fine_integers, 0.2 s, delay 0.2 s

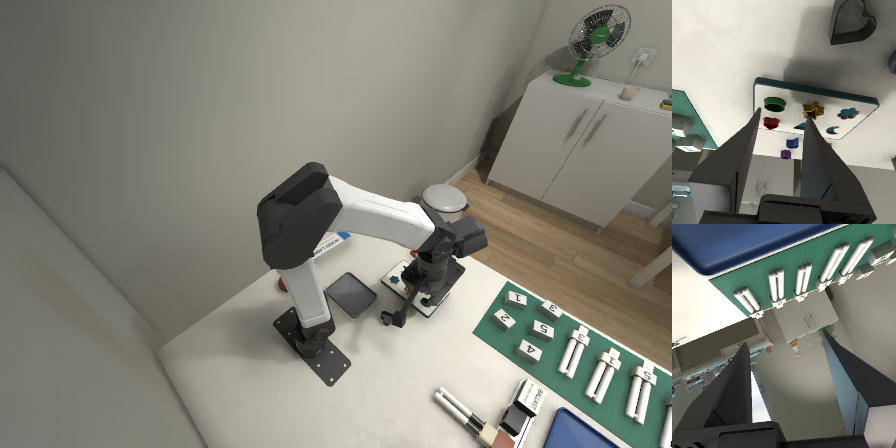R 291 -332 125, 78 24 -58, -12 96 24, 75. L 302 178 53, 37 -1 -93, 4 100 1, 46. Camera -102 58 649, 51 51 -69, 70 -71 0
29081,-33201,12453,-75,22037,3336,7500,30176,17803,5258,637,27641,46,4600

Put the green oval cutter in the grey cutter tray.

29082,-33203,12457,-75,22037,3336,7500,30559,17459,4822,590,27602,95,4600
